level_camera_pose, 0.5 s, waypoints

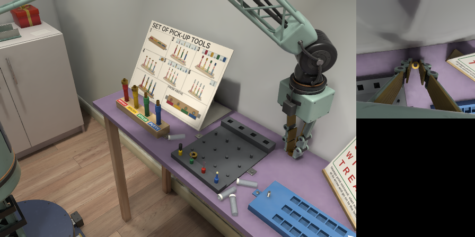R 375 616 679, 12 99 6, 45 0 -89, 23. Camera 637, 1 59 80, 100 -1 0
R594654420512599506545500411023

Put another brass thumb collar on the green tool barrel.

R580640428511599509562500422000
